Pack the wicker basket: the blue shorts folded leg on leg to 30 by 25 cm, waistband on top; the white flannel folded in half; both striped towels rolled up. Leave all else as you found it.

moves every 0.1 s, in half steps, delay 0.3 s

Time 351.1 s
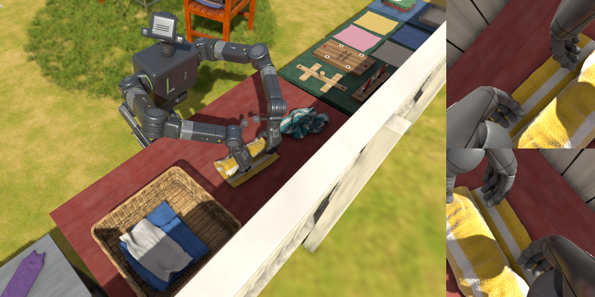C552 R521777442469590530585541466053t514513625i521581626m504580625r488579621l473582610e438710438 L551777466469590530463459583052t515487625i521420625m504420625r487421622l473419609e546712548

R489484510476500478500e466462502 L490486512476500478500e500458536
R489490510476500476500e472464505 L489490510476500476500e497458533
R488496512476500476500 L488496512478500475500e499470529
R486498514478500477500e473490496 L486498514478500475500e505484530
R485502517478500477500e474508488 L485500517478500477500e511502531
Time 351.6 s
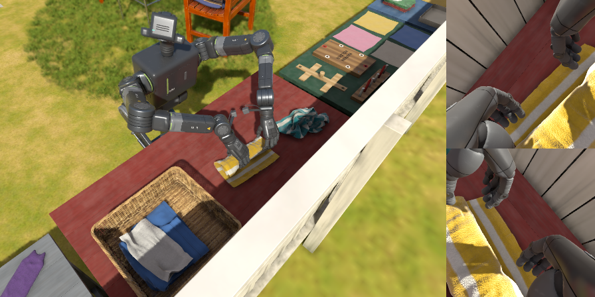C552 R519772443490599509591513460050t515514625i521579625m504579625r488580622l473582610e426699437 L550772467490599510457487589050t515486625i521421625m504420625r487420622l473419609e549700561

R484500515478500475500 L483500517476500478500
R483502517476500478500 L483502517476500478500
R483504517478500477500 L483504517478500477500
R486504514483500483500 L486504514483500483500
R491502510488500488500 L489502510488500488500
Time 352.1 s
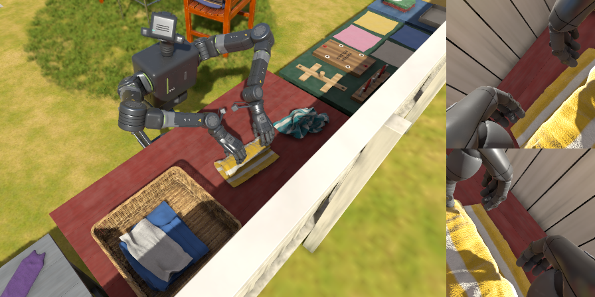C552 R517772446508599493591490460050t515514625i521579625m504579625r488580622l473582610e421698435 L547772469508599493457510590050t515486625i521421625m504420625r487420622l473419609e550699567

R495500505493500493500 L493500505493500493500
R496500503
R498498502
hold
hold
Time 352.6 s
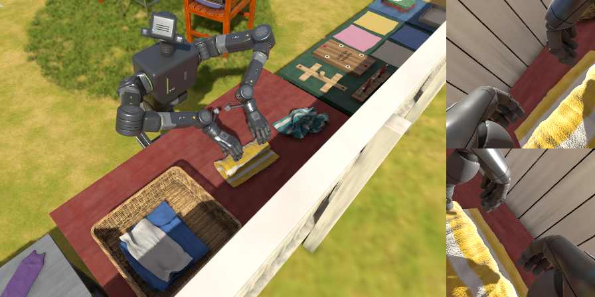C552 R515773448519597482589476462050t515514625i521579625m504579625r488580622l473582610e418702433 L545773471519596482459525588050t515486625i521421625m504420625r487420622l473419609e552702570

hold
hold
L500498500
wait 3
R498506500502500502500 L498506502502500502500
R498518502505500503500 L496518503505500503500e498502490
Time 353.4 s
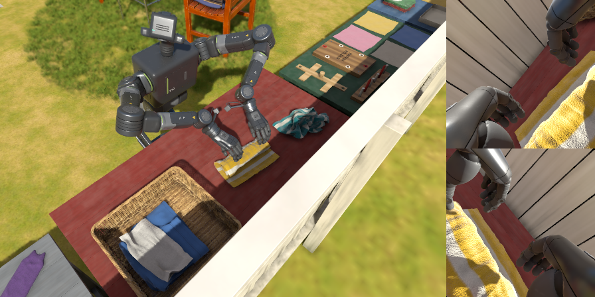C552 R515773448519597482589476462050t515514625i521579625m504579625r488580622l473582610e418702433 L545773471519597482459525588050t515486625i521421625m504420625r487420622l473419609e552702570

R498534502507500507500 L496534503507500507500e500508486
R498544502508500509500 L498544502508500509500e501514484
R498552500508500511500 L498550502508500509500
R498552500508500509500e520522499 L500550502508500509500
R500540502507500505500e516516499 L498542500507500507500
R500528502505500503500 L500528500
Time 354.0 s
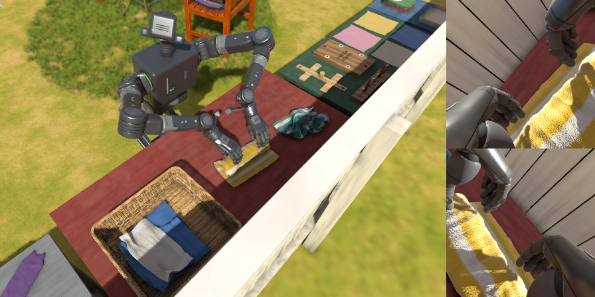C552 R515780448514598486590482461050t515514625i521579625m504579625r488580622l473582610e420704432 L545780472514598486458519589050t515486625i521421625m504420625r487420622l473419609e552703568

L498514502
R498504500
hold
Lt500499500
hold
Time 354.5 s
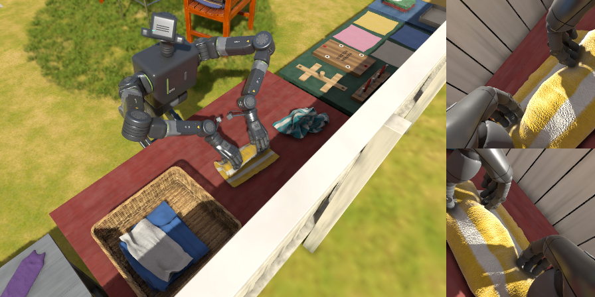C552 R515788448510599490591487460050t515514625i521579625m504579625r488580622l473582610e423708432 L545788472510599490457513589050t515486624i521421625m504421625r487420622l473419609e553708565

hold
Rt500505500i500495500m500495500r500495500l500497500 Lt500495500i500505500m500505500r500505500l500506500
R498500502 L498500500
Rt500505500i500495500m500495500r500495500l500497500 Lt500495500i500505500m500505500r500506500l500506500
R498500502500500498500t500505500i500495500m500495500r500495500l500497500 Lt500496500i500505500m500505500r500506500l500505500
Rt500505500i500495500m500495500r500495500l500497500 Lt500496500i500505500m500505500r500506500l500506500
Rt500505500i500495500m500495500r500495500l500497500 L498498502498500498500t500495500i500505500m500506500r500506500l500505500
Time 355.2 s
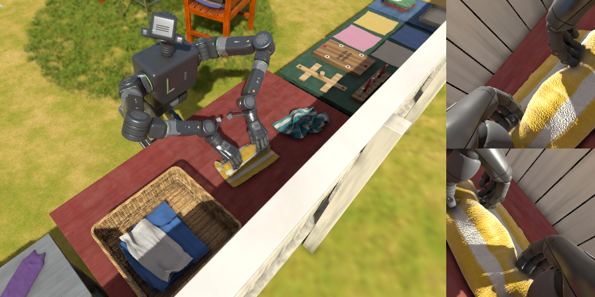C552 R515788448510599490591487460042t515518625i521576625m504575625r488575622l473579610e423708432 L545788472510599490457513589042t515482625i521425625m504425625r487425622l473425609e553708565

R498498502498500500500t500506500i500494500m500495500r500495500l500496500 Lt500495500i500506500m500506500r500506500l500505500
Rt500506500i500494500m500495500r500495500 Lt500494500i500506500m500506500r500506500l500505500
R498500502t500506500i500493500m500495500r500495500l500496500 Lt499494500i500507500m500506500r500506500l500505500
Rt500507499i500493499m500494499r500495500l500496500 Lt499493499i500507499m500507499r500506499l500505500
R498500500500500498500t500508499i500492499m500494499r500495500l500496500 Lt500492499i500508499m500507499r500506499l500505500
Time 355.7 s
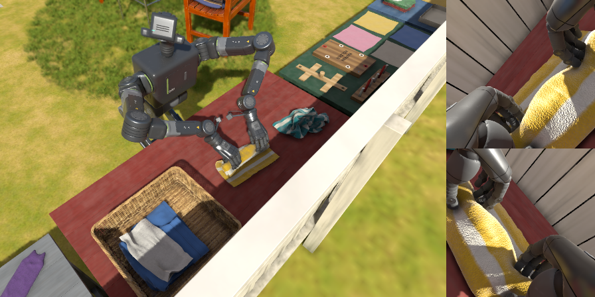C552 R515788448511599490591486460030t515524625i521570626m504569626r488568622l472574610e423709432 L545788472511599489457515589032t516478625i521431626m504432626r487434622l472432609e553708566

Rt500505499i500492499m500494499r500495500l500495500 L498500502500500498500t500494499i500508499m500507499r500506500l500505500
Rt500503499i500497499m500494499r500494500l500495500 Lt500497499m500506499r500505500l500505500
R498500502498500500500m500494499r500494500l500494500 L498500500498500498500i500503499m500507499r500505500l500505500
Rm500494499r500494499l500494500 Lm500507499r500506500l500505500
Rt499504499m500494499r500493499l500494500 L500500502m500507499r500506500l500505500
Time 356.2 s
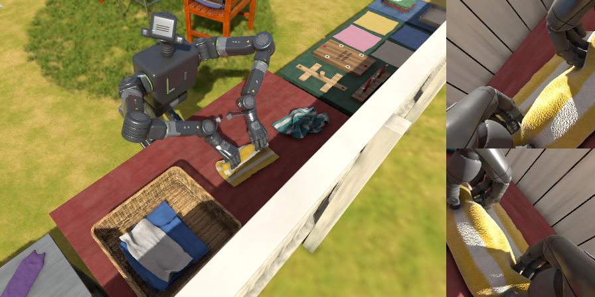C552 R515788448512599489590485460024t515526625i521566626m504564626r488561622l472568610e423709432 L545788472512599489457515589024t515476625i521436626m504439626r487443622l472440609e553708566

Ri500499500m501493499r500493499l500494500 Lm501508499r500506499l500505500
R498500500500500498500t500511498i500496499m501497499r500501499l500498500 Lt500488498i500505499m501504498r501499499l501499500
Rt501525493i499488497m501493497 L498500502500500498500t502474493i499513496m501508496r501498499l501498500
Rt503537486i499481494m501490495 Lt503462486i499519493m501511494
Rt503538483i499480493m501488494 Lt504461484i499520492m501513493r500501500l500501500
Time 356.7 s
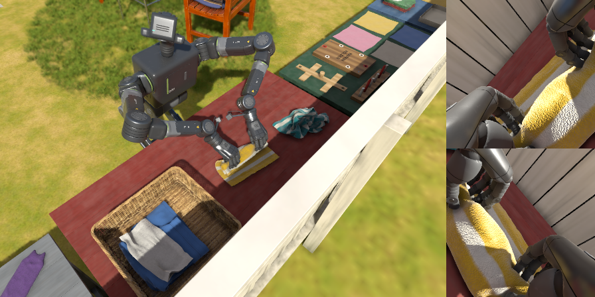C552 R515788448512599488590484460024t516524625i521566626m504561627r487554622l472558610e423709432 L545788472512599488457516589023t515478625i521437626m504443627r487450622l472448609e554709566

Rm500487494r500498500l500499500 Li499520492m500514493
Ri499481493 Lt504464484r500503500l500502500
Rr501497500l501498500 Lt504463484i499520492m501515493r500504500l500502500
Rt503533484i500480492m501486494r501497500 Li499521492m502515493l500502500
hold
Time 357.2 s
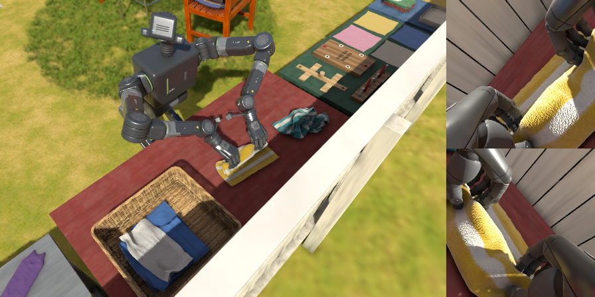C552 R515788448513598488590484461014t516534623i520564625m503561626r487558622l472558610e423709432 L545788472513598488457516589014t515471624i521440625m503443627r487447622l473447609e554709566

Lt504462483i500522491m501516493r500504499l500501500
Ll500501500
R498498500i499480493 L500498502m501516493l500501500
R498492500503500504500 L499492504503498504500l500501500
R498480500508500509500 L497482507508498509500t505461483i503521492r501504499l500501500
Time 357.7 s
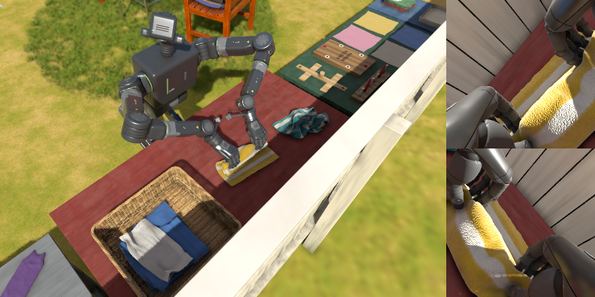C552 R515788448513598488590484461014t516534623i521563625m503561626r487557622l473557610e423709432 L545788472513598488458516589013t515471624i516442625m505444627r487449623l472449609e554709566

R498468500515500516500t503534484m502486494r500497499l500499500 L495468509514498514500t505460483m503515493l500501500e492472501
R498462502517502519500i500480492e502466510 L491460510519500519500t505460482i504522491m504515493r501503499e495476505
R496462503520502521500m502486494e499480508 L489460510522500521500t505459482i503522491m504515493e494478501
R495468507522500523500 L491468510522500523500t505458481i504522491m504515493
R493474507522500523500t503535483 L491476508520500523500i502522491
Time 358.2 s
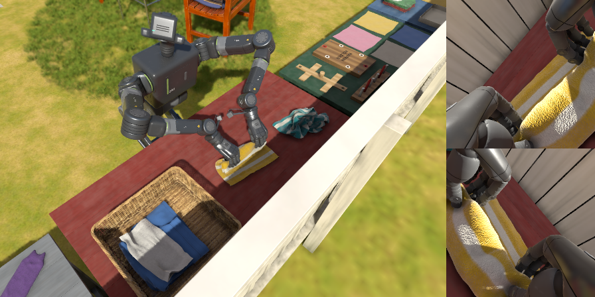C552 R514785448506600494591492460013t516533624i520562625m503560626r487556622l473556610e422706433 L544785473507600494456508589011t515471625i516443625m501447627r487451623l472451609e553706566

R493480509521500519500 L491482506520500521500t503457481i500522491m502516493
R495486507517500515500i499481493m501486495 L495486505515500516500t502456481m497515493
R495492507512500510500 L494492503512500512500t501456480
R497496505505500507500t503536483r500497499l500499500 L496496503t502455480i499522490m499515492
Rt502537482i498481492m500486494
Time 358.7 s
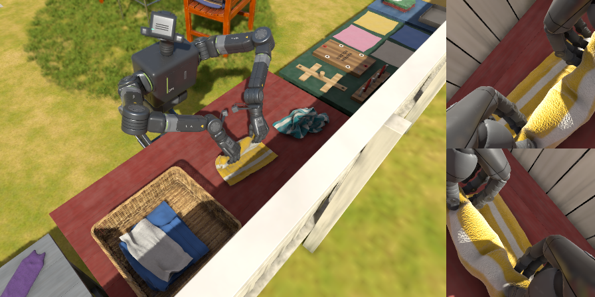C552 R513779450489599511591514460013t517532624i521561625m504559626r487555622l473556610e423702434 L541779475489599511457486589011t518473626i521446626m507448627r487453622l472451609e552703566

hold
hold
hold
R498500500505500503500 L500500500503500504500
R500502500507500507500l500499500 L502502500507500507500
R503506495512500512500 L503506495512500512500
